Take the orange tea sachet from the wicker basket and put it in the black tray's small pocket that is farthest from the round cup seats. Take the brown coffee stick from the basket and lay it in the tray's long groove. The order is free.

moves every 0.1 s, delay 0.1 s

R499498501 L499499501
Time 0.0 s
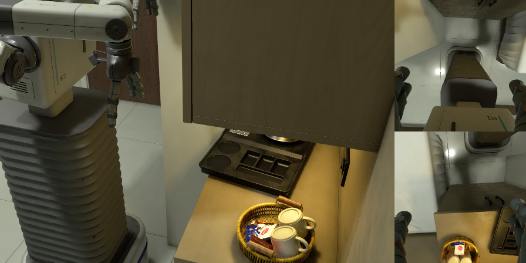C533 R461637481500600500528500596126t500425646i512574647m488574647e370572455 L464614577500600500472500404126t500575645i512426647m488426647e455562672

R501499499499500496500t500506500i500494500m500494500 L504498501498500495500
R503500494497500491500t500512500i500489500m500489500 L512497500496500487500
R505500491496501487500t500511500i500489500m500489500 L512495505495500483500
R506500489496501484500t500509499i500490499m500490499 L505492513495500482500e476495521
R506501489495501484500t500507500i500489500m500489500 L498489527495500481500e464497534
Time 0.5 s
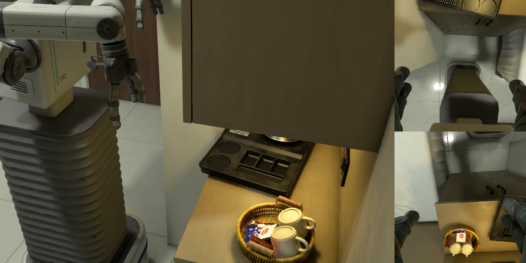C533 R464638477514599496529500596108t500437646i512562647m488562647e366574454 L469613578518598494472500404126t500575645i512426647m488426647e451561676

R506501490495501485500t500506500i500489500m500489500 L493487543495500481500e460508549
R505500494497500489500t500506500i500488500m500488500 L493490539496500486500e471513541
Rt500506500i500489500m500489500 L497495520
R501499499499500499500t500507500i500489500m500489500
R501500498t500508500i500488500m500488500
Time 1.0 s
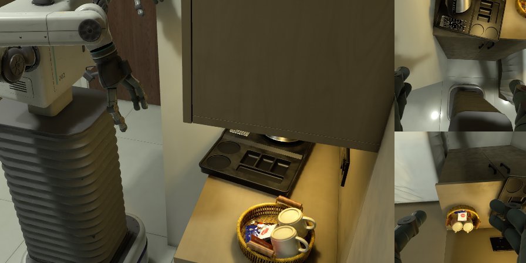C533 R466639474533594490529500596081t500447646i512545647m488545647e358580450 L467608592540591487472499404126t500575645i512426647m488426647e436564694

Rt500509500i500488500m500488500
Rt500509500i500488500m500488500
Rt500509500i500488500m500488500 L496498502500500499500
R497496503t500509500i500488500m500488500 L496498503
R497496503t500512500i500487500m500487500 L497497503
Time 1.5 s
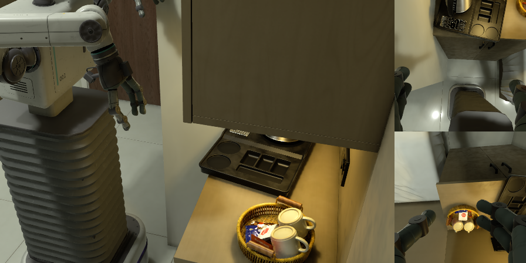C533 R466639473533594490529500596051t500460646i512527647m488527647e358580450 L468609591541591488472500404126t500575645i512426647m488426647e436564694

R498497502t500512500i500487500m500487500
Rt500513500i500492500m500492500
R499499501t500513499i500494499m500494499 L499499501
Rt500513500i500496500m500496500
Rt500502499i500498499m500498499
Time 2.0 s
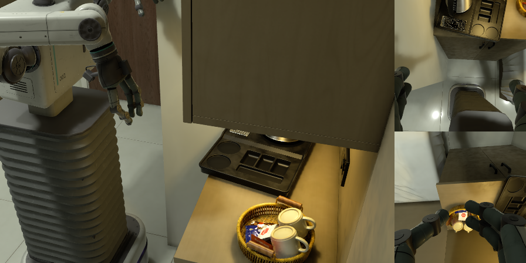C533 R466638473533594490529500596018t500479646i512513647m488513647e357580450 L467608592541591488472500404126t500575645i512426647m488426647e436564694

Rt500506498i500492498m500492498 L499500502
R499503501t500504500i500499500m500499500e501501502 L499504501e490499499
R500510501t500504501e502505503 L500509501e481500497
R500516501500500501500t500503501e502511503 L500515501e480507496
R500519500t500505498i500497499m500497499e502516503 L500520501500500501500e483513496
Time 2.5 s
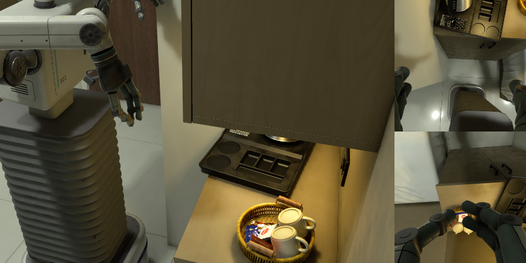C533 R466643473532594490529500596007t500486646i512510646m488510646e358582451 L467613592541591488472500404126t500575645i512426647m488426647e429565694

R500525501t500502500i500501500m500501500e501520502 L501525501e485516496
R500525501i500501500m500501500e501520501 L501524501e488517497
R500521501500500500500e501520500 L499521501e492518497
R499519501e501522500 L498520502e495520498
R499518501e501522500 L499519501e497521498
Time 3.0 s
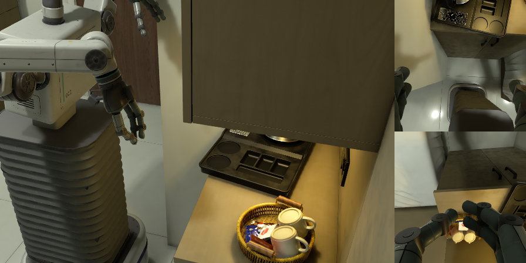C533 R467657473532594490529500596006t500488646i512511646m488511646e358594451 L468626592540591488472500404126t500575645i512426647m488426647e424575692

R499519501e502523499 L499519501e498521498
R499517501e502523499 L499518501e498521498
R499517501e501522500 L499518501e498521498
R499518502e502522500 L499518502e498522498
R499519502e502524500 L499519502e499523498
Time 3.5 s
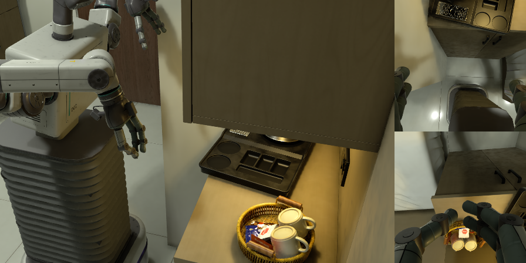C533 R467668473532594490529500596006t500488646i512511646m488511646e358607451 L468637591540591488472500404126t500575645i512426647m488426647e422587692

R499517501e501525500 L499518501e499524498
R499518501e501526500 L499519501e499525498
R499518501e501526500 L498518502e499525498
R498517501e500525500 L498517502e497525498
R497515502e499525501 L497517502e496526498
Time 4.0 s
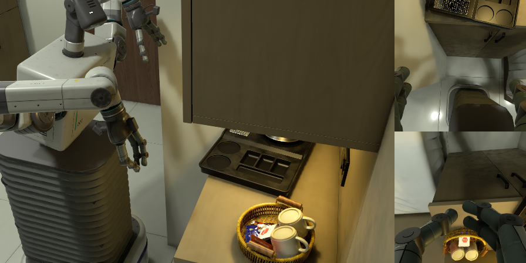C533 R467679473532594490529500596006t500488646i512511646m488511646e358621451 L468648592540591488472500404126t500575645i512426647m488426647e421601691

R497511502e499525503 L497512502e497527498
R498505501500500499500e498517504 L497505502500500499500e495520497
R498500501 L497501501e492507497
R497496501 L496498501
hold
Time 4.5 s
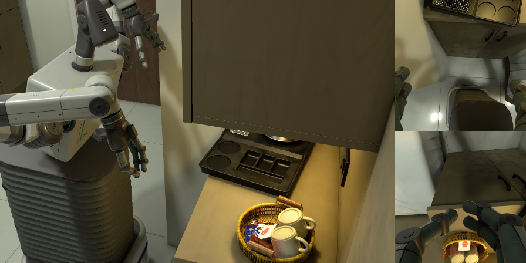C533 R466681473533594490529500596006t500488646i512511646m488511646e356629452 L467651592541591488472500404126t500575645i512426647m488426647e417609691

L500501502
R501501501
hold
R500499499
R498498496500501499500
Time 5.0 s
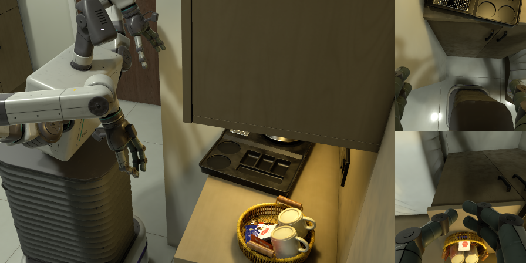C533 R466682473533594490529500596006t500488646i512511646m488511646e356629452 L467652592540591488472500404126t500575645i512426647m488426647e417609691

R497497491501502498500e497509495
R497496486501503498500e496515492
R497496482501503498500e495519490
R496498480502504498500e495524488
R496498478502504497500e495527487
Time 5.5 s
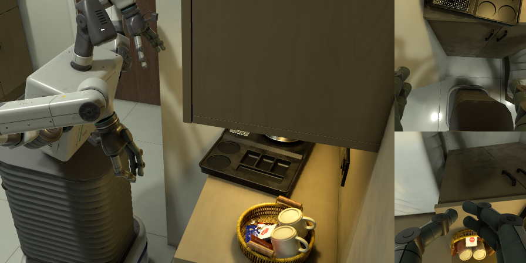C533 R465680465536593491534496594006t500488646i512511646m488511646e353638448 L467652592540591488472500404126t500575645i512426647m488426647e418609691

R497499477503503497500e498531486
R499502478503503498500e502533485
R501505480502503499500e508534484
R504506482502502499500e512536483
R507507486502500500500e517536483
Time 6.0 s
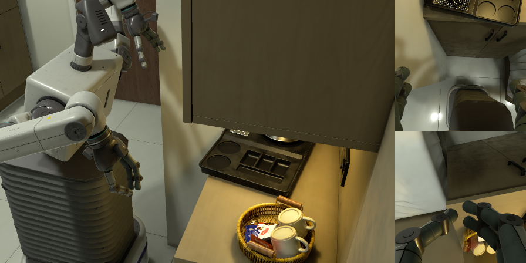C533 R465682453539592494538490592006t500488646i512511646m488511646e353653442 L467652592540591488472500404126t500575645i512426647m488426647e418609691

R510507490e523533484
R513507493500499501500e527529486
R515506496499498502500e530525487
R516505500498498503500e532520490
R517502502497497502500e532515491
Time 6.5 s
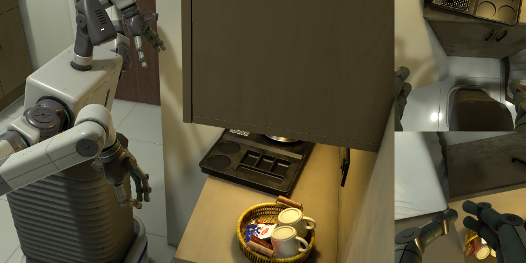C533 R471686448538593496536489593006t500488646i512511646m488511646e364669434 L467652592540591488472500404126t500575645i512426647m488426647e417609691

R516501503497497502500e531512492
R514498504496498502500e529507495
R513497505496498502500e526503496
R511496505496498502500e522500497
R508497504496499501500e517500499
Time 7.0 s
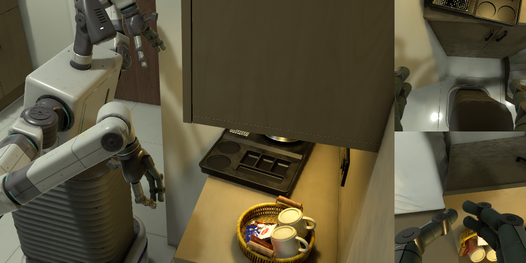C533 R480687450533594492532497595006t500488646i512511646m488511646e381674430 L467652592540591488472500404126t500575645i512426647m488426647e417609691

R506497503497499501500e512499499
R502497502
hold
hold
hold
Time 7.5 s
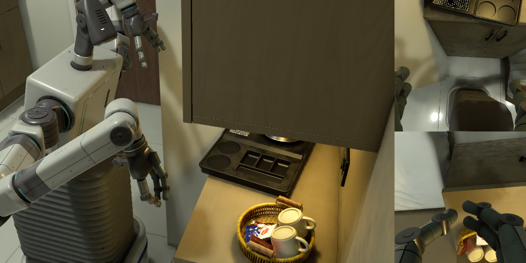C533 R482686450532594489531500595006t500488646i512511646m488511646e384674430 L467652592540591488472500404126t500575645i512426647m488426647e417609691

hold
hold
R500499502
R501499501
R501499501
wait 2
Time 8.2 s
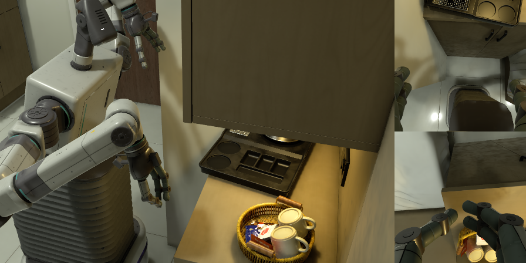C533 R483686450532594489531500595006t500488646i512511646m488511646e384674430 L467652592540591488472500404126t500575645i512426647m488426647e417609691

R505500503
R513502506500499501500
R525506509501498502500
R536509512502498503500
R546511515502497504500
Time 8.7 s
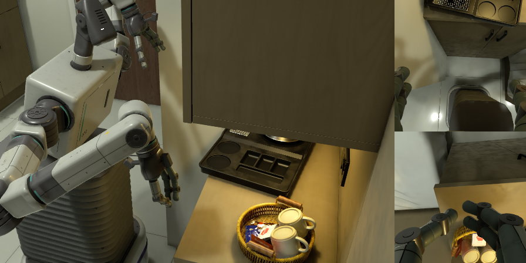C533 R491689452530595491529499596006t500488646i512511646m488511646e391675430 L467652592540591488472500404126t500575645i512426647m488426647e417609691

R551511516502497504500
R556509516502496505500
R558506516502496505500
R558505514502496505500
R556505511502497504500
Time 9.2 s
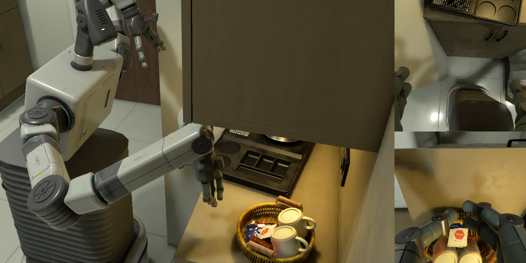C533 R524695461520598499522497598006t500488646i512511646m488511646e429676440 L467652592540591488472500404126t500575645i512426647m488426647e417609691

R551505506501498503500
R545506501501498501500
R537508497500499500500
R529508494
R519505494
